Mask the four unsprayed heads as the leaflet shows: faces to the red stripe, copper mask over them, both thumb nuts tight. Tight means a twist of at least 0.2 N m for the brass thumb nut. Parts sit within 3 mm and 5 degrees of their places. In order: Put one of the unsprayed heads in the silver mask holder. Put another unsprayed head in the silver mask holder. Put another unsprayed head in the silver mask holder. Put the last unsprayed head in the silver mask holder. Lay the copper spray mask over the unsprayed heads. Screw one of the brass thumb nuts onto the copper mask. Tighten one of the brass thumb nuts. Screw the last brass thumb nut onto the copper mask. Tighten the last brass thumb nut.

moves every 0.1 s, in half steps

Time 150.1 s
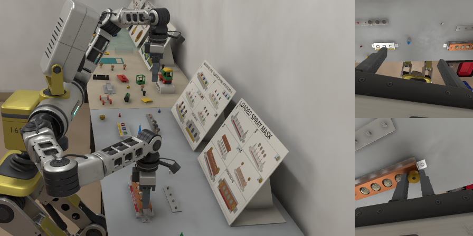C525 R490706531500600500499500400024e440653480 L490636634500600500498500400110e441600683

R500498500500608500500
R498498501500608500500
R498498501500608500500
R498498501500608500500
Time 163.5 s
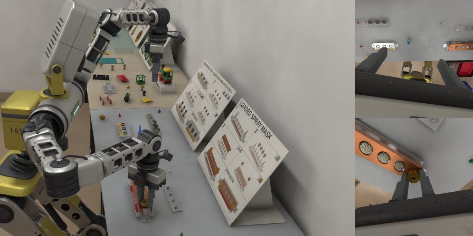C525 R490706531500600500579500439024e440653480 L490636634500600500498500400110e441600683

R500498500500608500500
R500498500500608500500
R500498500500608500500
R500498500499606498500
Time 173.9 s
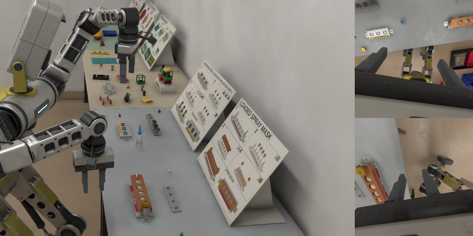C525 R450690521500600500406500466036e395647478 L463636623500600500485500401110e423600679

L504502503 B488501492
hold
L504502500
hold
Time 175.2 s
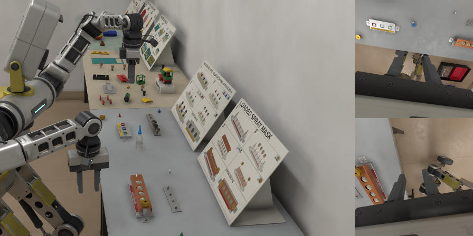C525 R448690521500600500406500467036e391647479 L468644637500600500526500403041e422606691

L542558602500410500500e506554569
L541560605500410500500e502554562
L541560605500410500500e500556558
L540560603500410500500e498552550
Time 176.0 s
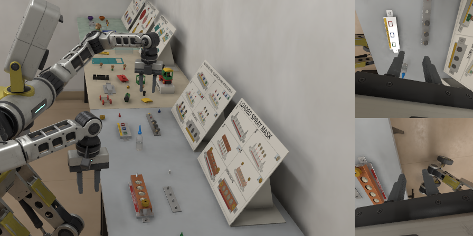C525 R448690521500600500406500467036e391647479 L479671681499600500600501508041e419632717

L417558553502410499500e438592565
L403558547500410500500e429610558
L397558545500410500500
L403556542501414502500
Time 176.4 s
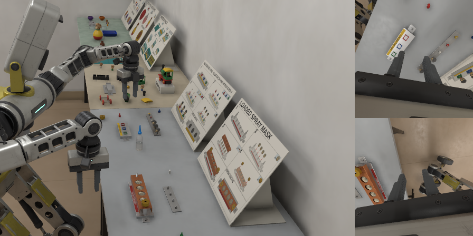C525 R448690521500600500406500467036e391647479 L459684692501600500572500569041e403656729

Re500500500 L429542531501436502500e436574514
L453526522501460502500e450532507
L462520517501468502500e455516505
L466518517501470502500e457514504
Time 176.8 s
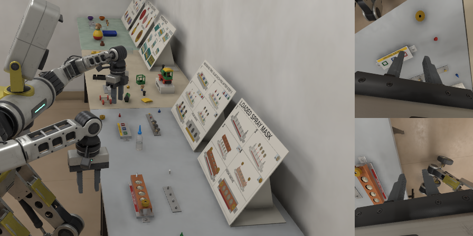C525 R448690521500600500406500467036e391647479 L446691697501600500541500591040e391668731

L468518516501470502500
L465520515498470501500
L448530522498456501500e430526495
L434540529500442500500e402520489
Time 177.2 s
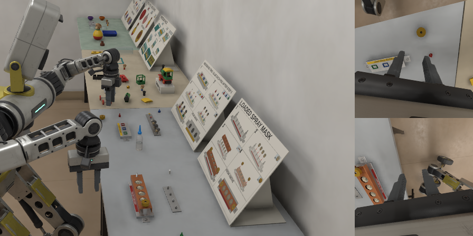C525 R448690521500600500406500467036e391647479 L437696701500600500514500599040e379672731

L445538525500454500500e417504486
L470532515501474502500e448492490
L489528505e467484496
L497528499500498500500e479478497
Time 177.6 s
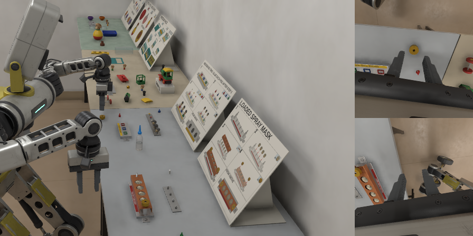C525 R448690521500600500406500467036e391647479 L429704705500600500490500600040e365671729

L500518500e484480499
Le491486500
L500500500
hold
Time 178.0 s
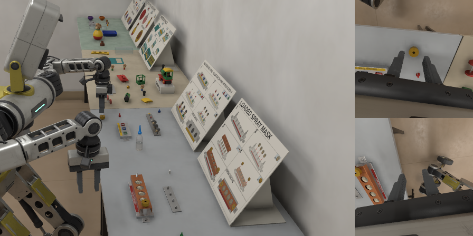C525 R448690521500600500406500467036e391646479 L429706705500600500490500599040e363668728

hold
L500500500500492500500
L502504499500484500500e498488501
L503514501500482500500e494482501
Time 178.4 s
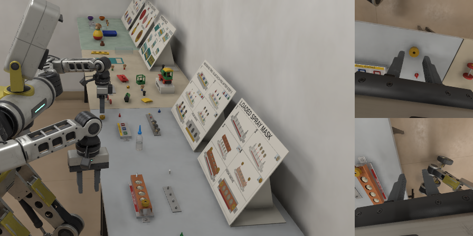C525 R448690521500600500406500467036e391647479 L429707705500600500482500598040e363667729

L501526502500482500500e495486498
L500534500500488500500
L500538500
L500528500
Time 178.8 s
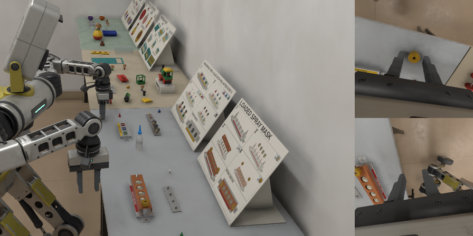C525 R448690521500600500406500467036e391647479 L429715705499600500476500597040e362665728

L500516500
hold
hold
L500500500500500500460
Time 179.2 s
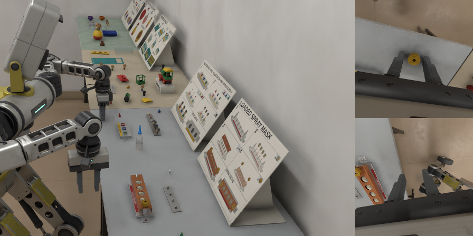C525 R448690521500600500406500467036e391647479 L429716705500600500476500597038e361665728

hold
hold
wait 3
L500492500
L500482500
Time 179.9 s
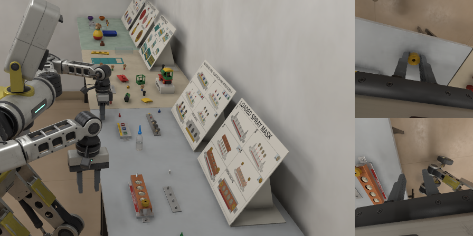C525 R448690521500600500406500467036e391647479 L429715705500600500476500597024e361665728

L500458500
L502436495500498500500
L509428478500494500500
L517430458500490500500
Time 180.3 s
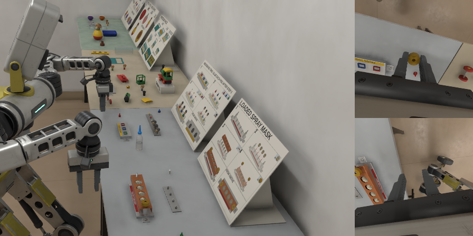C525 R448690521500600500406500467036e391647479 L430703703500600500474500596024e365664729

L526450431500482500500
L533472410500476500500
L536490399498472501500
L539498395498470501500
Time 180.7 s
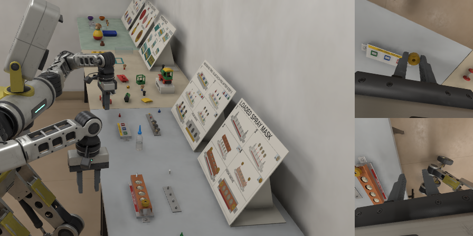C525 R448690521500600500406500467036e391647479 L437695685500600500458500591024e387661732

L541500394498470501500
L541500394498472501500
L539500395499472498500e626488452
L538500393499470498500e620484440
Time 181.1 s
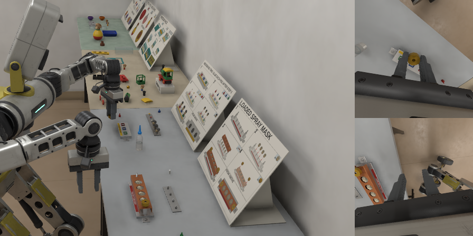C525 R448690521500600500406500467036e391647479 L446695662500600500439500579024e417659725

L538500393500470500500
L539500395500470500500
L541500394499472498500
L541500394497472499500
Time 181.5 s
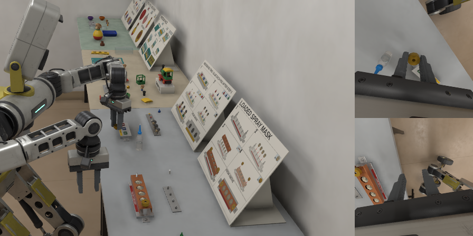C525 R448690521500600500406500467036e391647479 L455695638500600501423500564024e440656707

L539500395498470501500
L539500395499470498500
L541500394499472498500
L542500396499472498500
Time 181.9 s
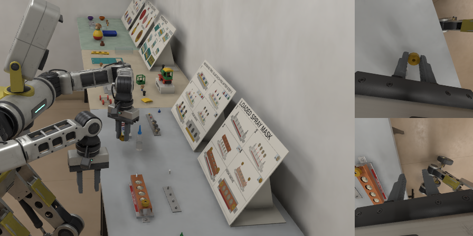C525 R448690521500600500406500467036e391647479 L464695614499600500411499546024e454654684

L542500396499470498500
L542498396499470498500
L542498396499472498500
L542500396499472498500
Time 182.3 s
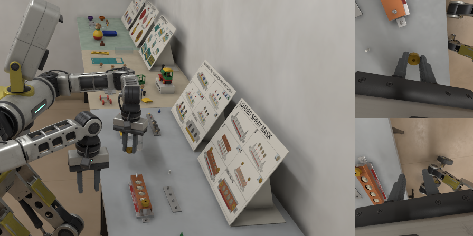C525 R448690521500600500406500467036e391647479 L473695591499600501403499525024e458652661

L540500406499474498500
L534498420499478498500
L524498445497484499500
L515500472497490499500
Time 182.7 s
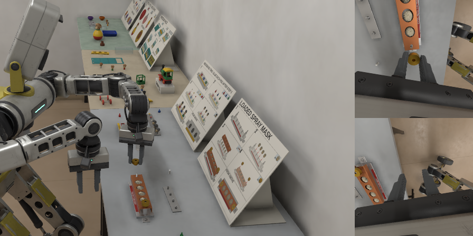C525 R448690521500600500406500467036e391647479 L479695573499600500400499509024e456651641

L509500491499496498500
hold
hold
hold
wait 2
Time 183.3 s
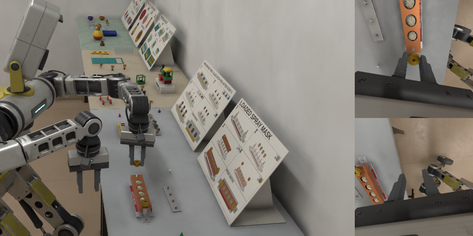C525 R448690521500600500406500467036e391647479 L480695572500600500400500507024e456651640

L503500501
hold
hold
hold
L500502500500496500500
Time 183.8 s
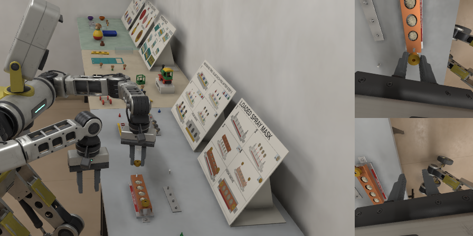C525 R448690521500600500406500467036e391647479 L480695572500600500400500507024e456651640

L501506502500492500500
L501514502500488500500
L501524502500486500500
L499532503500490500500
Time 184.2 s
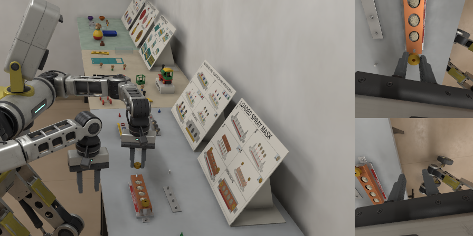C525 R448690521500600500406500467036e391647479 L481699573500600500400500499024e457652640

L501532502
L500528500
L500520500
L500512500
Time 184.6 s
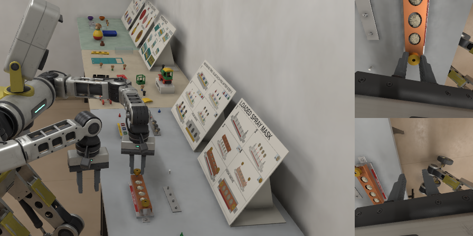C525 R448690521500600500406500467036e391647479 L480705573500600500400500497024e457656641

L500504500
hold
L501500502
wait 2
L501500502500546500500
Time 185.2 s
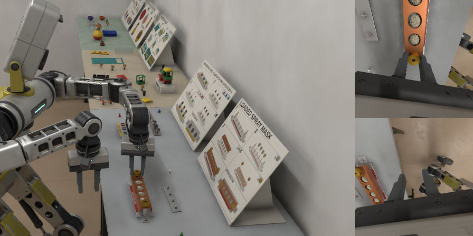C525 R448690521500600500406500467036e391647479 L480705573500600500400500502024e457656641

L501500502500592500500
L501500502500608500500
L501500502500610500500
L503500501500610500500
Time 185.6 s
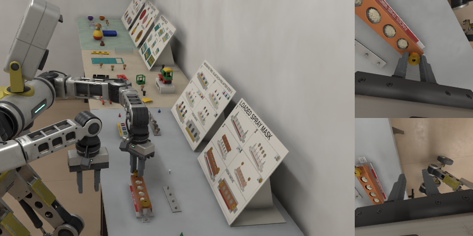C525 R448690521500600500406500467036e391647479 L480705573500600500432500574024e457656641

L503500501500608500500
L503500501499608498500
L503500501499610498500
L503500501500610500500
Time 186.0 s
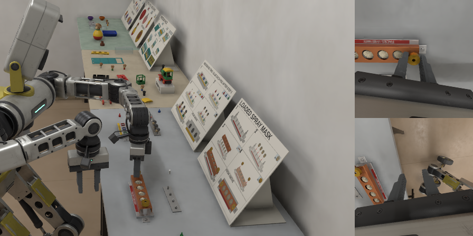C525 R448690521500600500406500467036e391647479 L480705573500600500508500600024e457656641

L503500501500610500500
L503500501499610498500
L503500501497610499500
L502500499500610500500
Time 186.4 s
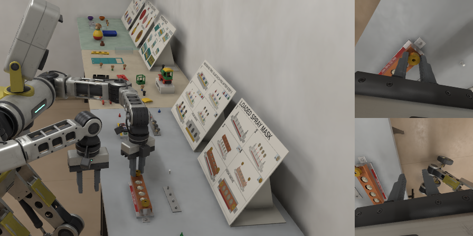C525 R448690521500600500406500467036e391647479 L480705573500600500579500561025e457657641

L502500499500610500500
L502500499498610501500
L502500499498610501500
L502500499500610500500
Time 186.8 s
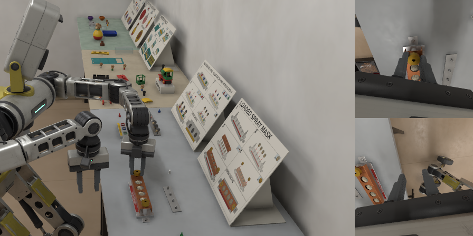C525 R448690521500600500406500467036e391647479 L480705573500600500599500483024e457657641

L502500499500610500500
L502500499498610501500
L502500499498610501500
L500498500500608500500
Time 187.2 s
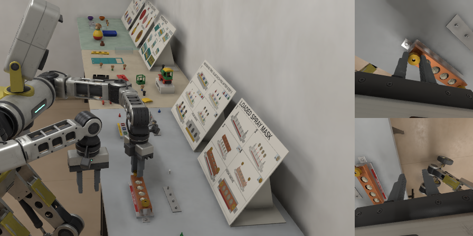C525 R448690521500600500406500467036e391647479 L480705573500600500554500416025e457657641

L500498500499608498500
L500498500500610500500
L500498500500610500500
L500498500500608500500
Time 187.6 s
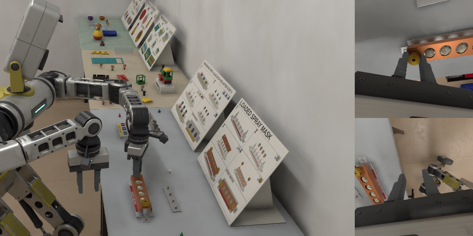C525 R448690521500600500406500467036e391647479 L481705573500600500474500404024e457657641

L500498500500608500500
L500498500500608500500
L501498502500600500500
L501498502500562500500
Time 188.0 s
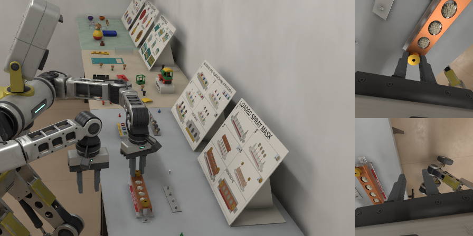C525 R448690521500600500406500467036e391647479 L480705573500600500415500448024e457657641

L501498502500522500500
hold
hold
L501498502500500500510
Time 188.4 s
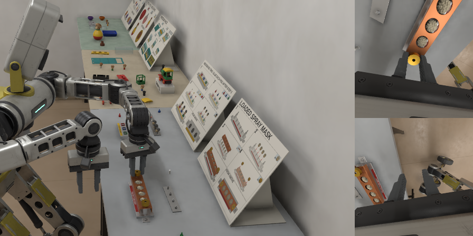C525 R448690521500600500406500467036e391647479 L480705573500600500412500452024e457657641

L501500502500500500507
hold
hold
L499500498500492500500
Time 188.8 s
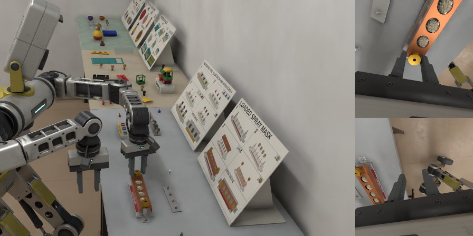C525 R448690521500600500406500467036e391647479 L481705573500600500413500451031e457657641

L500500500500454500500
L500500500500412500500
L500500500500394500500
L500500500500394500500
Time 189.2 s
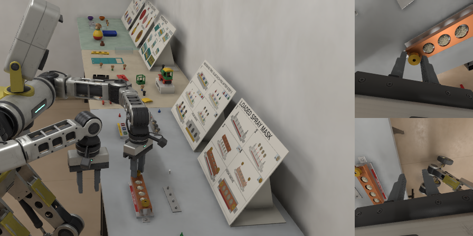C525 R448690521500600500406500467036e391647479 L481705573500600500460500408031e457657641

L500500500500394500500
L500500500500392500500
L500500500500392500500
L500500500500392500500
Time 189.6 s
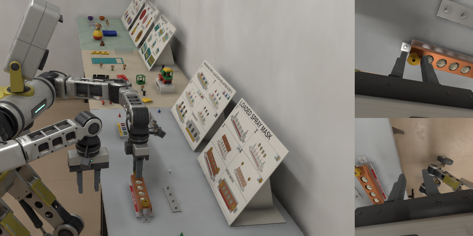C525 R448690521500600500406500467036e391647479 L481705573500600500540500408031e457657641

L500500500500392500500
L500500500500392500500
L500500500500392500500
L499500498500394500500
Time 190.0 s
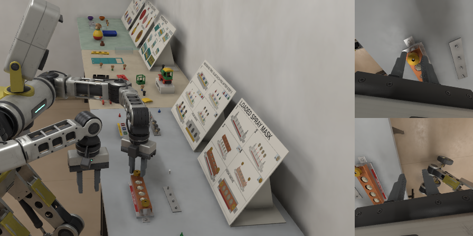C525 R448690521500600500406500467036e391647479 L481705573500600500594500467031e457656641

L499500498500394500500
L500500500500392500500
L501500502500392500500
L500500500500392500500
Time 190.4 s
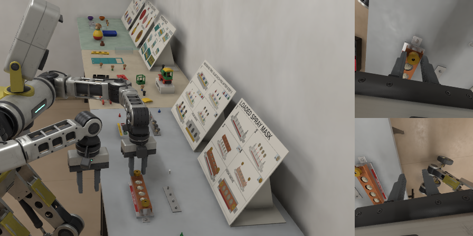C525 R448690521500600500406500467036e391647479 L481705573500600500593500537031e457656641

L500500500500392500500
L500500500500392500500
L500500500500394500500
L500500500500394500500
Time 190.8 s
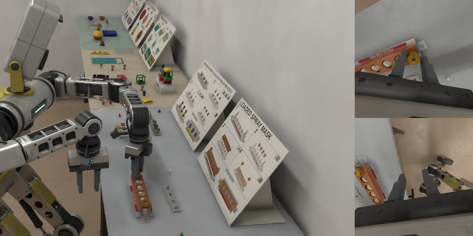C525 R448690521500600500406500467036e391647479 L481705573500600500527500596031e457656641

L500500500500392500500
L500500500500392500500
L500500500500392500500
L500500500501392502500
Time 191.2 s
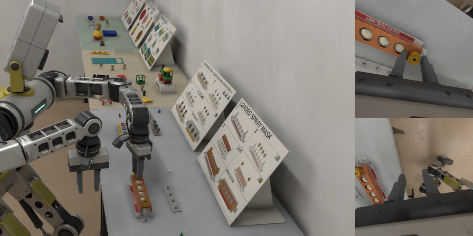C525 R448690521500600500406500467036e391647479 L481705573500600500447500585031e457655641

L500500500501392502500
L498500501500394500500
L498500501500394500500e502504499
L500500500500400500500
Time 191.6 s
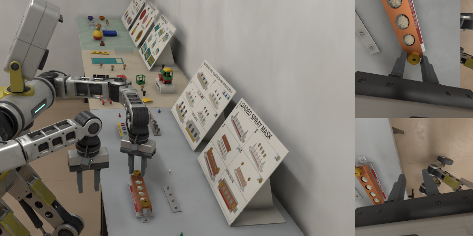C525 R448690521500600500406500467036e391647479 L480705573500600500402500520031e457655641

L500502500500438500500
L500500500500486500469
L500500500500542500500
L502500499500586500500
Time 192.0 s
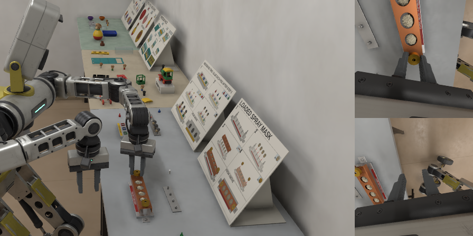C525 R448690521500600500406500467036e391647479 L480705573500600500403500525024e457655641

L502500499500604500500
L502500499500608500500
L500500500500608500500
L500500500500608500500
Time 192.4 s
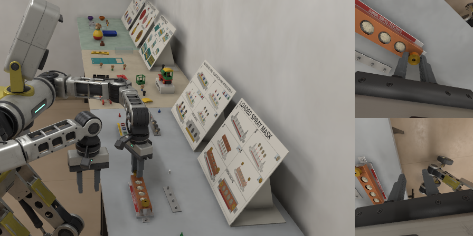C525 R448690521500600500406500467036e391647479 L480706573500600500452500588024e457656641

L500500500500608500500
L500500500499608498500
L500500500499608498500
L500500500500608500500
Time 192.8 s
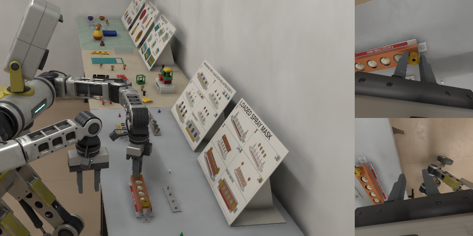C525 R448690521500600500406500467036e391647479 L480706573500600500532500595024e457656641

L500500500500608500500
L500500500500608500500
L501500502500606500500
L501500502500606500500
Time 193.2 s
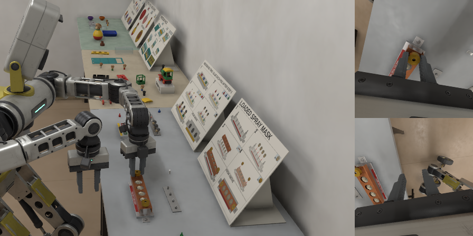C525 R448690521500600500406500467036e391647479 L480706573500600500591500541024e457656641

L501500502500608500500
L501500502500608500500
L501500502500608500500
L501500502500608500500
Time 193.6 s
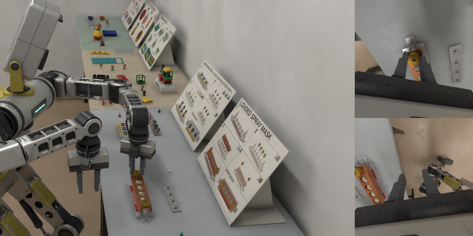C525 R448690521500600500406500467036e391647479 L480706573500600500592500461024e457657641

L503500501500608500500
L503498501500608500500
L503498501498606501500
L503498501498606501500
